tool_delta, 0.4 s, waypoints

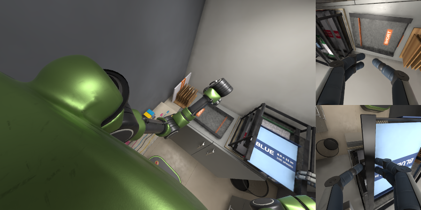R 743 660 -23, -19 91 37, -74 -38 55, 26, tips 0 -22 144, 12 21 146, -12 21 146. L 386 612 427, 50 86 7, -63 31 72, 17, tips 0 18 145, 12 -16 146, -12 -17 146. Base. Camera 922, 0 84 55, 100 0 0

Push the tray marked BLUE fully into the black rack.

R501500498500500500503t500498501i500502500m500502501 L447633472487502499501t500500500i500499500m500500500 B500500500
